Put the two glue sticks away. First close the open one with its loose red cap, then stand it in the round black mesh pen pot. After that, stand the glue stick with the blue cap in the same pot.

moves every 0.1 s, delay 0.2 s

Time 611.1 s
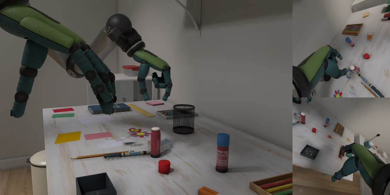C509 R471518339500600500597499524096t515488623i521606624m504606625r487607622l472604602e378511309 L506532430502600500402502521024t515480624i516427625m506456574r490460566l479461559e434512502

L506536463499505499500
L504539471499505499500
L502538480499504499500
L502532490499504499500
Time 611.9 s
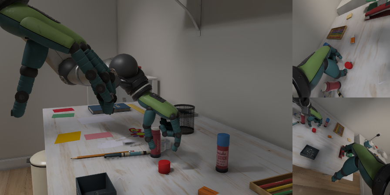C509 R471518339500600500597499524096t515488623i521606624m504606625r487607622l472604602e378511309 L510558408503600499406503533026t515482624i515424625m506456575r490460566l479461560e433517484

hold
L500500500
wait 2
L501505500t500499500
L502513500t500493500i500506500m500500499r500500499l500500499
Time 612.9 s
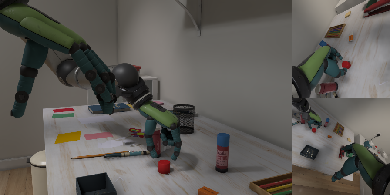C509 R471518339500600500597499524096t515488623i521606624m504606625r487607622l472604602e378511309 L510564408503600499406503534021t515477624i515427625m506456574r490460566l479461559e432518483

L500504500t500497501i500503501m500500501r500500501
L500503500t500498501i500502501
Lt500497500i500504500
Lt500495500i500505500
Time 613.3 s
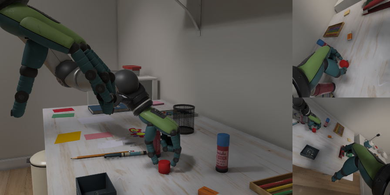C509 R471518339500600500597499524096t515488623i521606624m504606625r487607622l472604602e378511309 L510568408503600499406504534018t515476624i515429625m506457574r490460566l479461559e431519483

Lt500496499i500504499
Lt501489497i501511497m500500498r500500498l500500498
Lt502481494i503518494m500500497r500500497l500500497
L500494501t502479493i503520493m500500497r500500497l501500497
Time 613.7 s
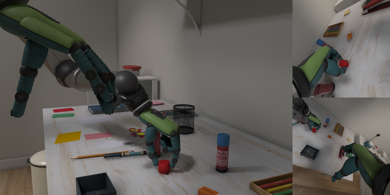C509 R471518339500600500597499524096t515488623i521606624m504606625r487607622l472604602e378511309 L510568408504600499406504534014t515473625i515431626m506457574r490460566l479461560e431519483

L500485501i503520494m500500497r500500497l501499497
L500474502m500500497r500500497e507493507
L500465504m500500497r500500497l500500498
L498459509m500500497r500500497l500500498
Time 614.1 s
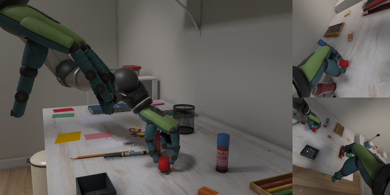C509 R471518339500600500597499524096t515488623i521606624m504606625r487607622l472604602e378511309 L510565408503600499406504534012t516472624i516433625m506456571r490460563l479461556e431519483

L497458516
L495466526i502521493m500500497r500499497l500499498
L493480537
L493491541m500500497l500499498
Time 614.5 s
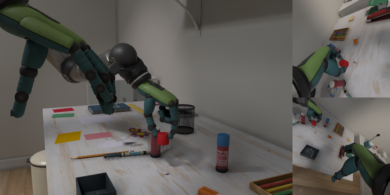C509 R471518339501600501597499524096t515488623i521606624m504606625r487607622l472604602e378511309 L510548412504600499406504534012t516471624i516432625m507456567r490460559l479460553e435515489

L494499535m500499498r499499499l500499499
R500500499 L495504525
L497506517
L498506509r500498499
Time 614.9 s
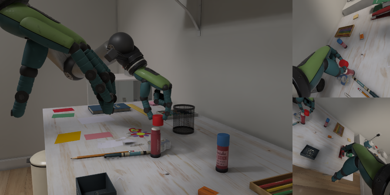C509 R471518339501600501597499524096t515488623i521606624m504606625r487607622l472604602e378511309 L506543428504600499406504534012t516471624i515433625m507456564r490459557l478459551e431515503

L499504503
hold
L500501500
L500501500
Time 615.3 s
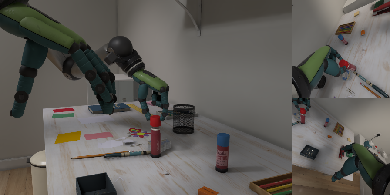C509 R471518339500600501597499524096t515488623i521606624m504606625r487607622l472604602e378511309 L505545433504600499406504534012t516471624i515433625m507455563r490457556l478459551e429515507

hold
hold
L500502500
L500504500
L500508499
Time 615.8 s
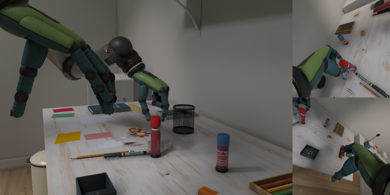C509 R471518339500600500597499524096t515488623i521606624m504606625r487607622l472604602e378511309 L505545433503600499406504534012t516471624i515433625m507455563r490457556l478459551e428515507

L500511499t500481494e499500501
L500512500
L500510501
L500508500
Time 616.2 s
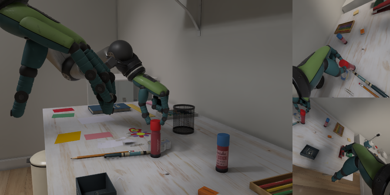C509 R471518339500600500597499524096t515488623i521606624m504606625r487607622l472604602e378511309 L505549432503600499406503534012t516471624i515433625m507455563r490457556l478459551e428516507

L500507500
L500507501
L499508501
hold
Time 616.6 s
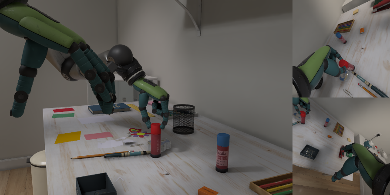C509 R471518339501600500597499524096t515488623i521606624m504606625r487607622l472604602e378511309 L506551432504600499406504534012t515471624i515433625m507455563r490457556l478459551e427516507

hold
hold
L499496501
L500484502500499501500
L502469504499496500500
